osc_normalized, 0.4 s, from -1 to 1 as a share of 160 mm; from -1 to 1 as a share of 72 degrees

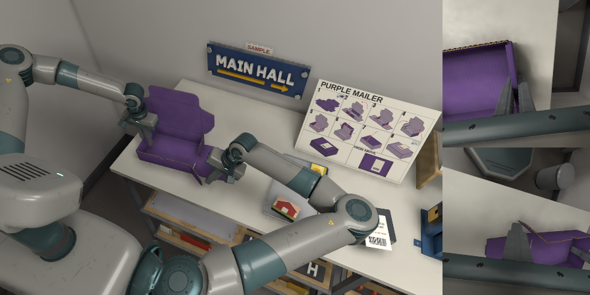R 471 -143 51, -5 44 -90, -2 90 44, 0. L 572 172 24, 0 0 -100, -4 100 0, 9. Base. Camera -5 -352 924, 58 20 -79, 33 -94 1

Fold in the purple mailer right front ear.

[0.008, 0.293, -0.039, 0.004, -0.007, -0.003, 1.00, 0.001, 0.001, -0.001, 0.000, 0.000, 0.000, 0.90, 0.000, 0.000, 0.000]
